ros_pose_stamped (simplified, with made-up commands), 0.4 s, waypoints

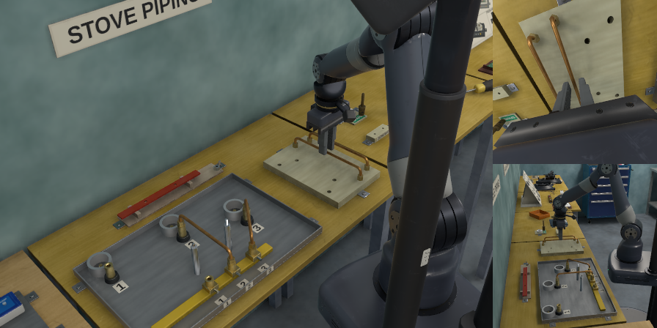R 476 -59 64, 1 0 -100, -30 95 0, 18. Base. Camera -467 599 842, 74 -34 -59, -45 -89 -5
pose: {position: {x: 0.4759, y: -0.0587, z: 0.0643}, orientation: {x: -0.151, y: 0.989, z: 0.000, w: 0.003}}
gripper: {position: 0.0184}
base: {forward: 0.0000, left: 0.0000, turn_left: 0.000}

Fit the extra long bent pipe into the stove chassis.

pose: {position: {x: 0.4761, y: -0.0582, z: 0.0464}, orientation: {x: -0.150, y: 0.989, z: 0.000, w: 0.004}}
base: {forward: -0.0001, left: -0.0002, turn_left: 0.000}
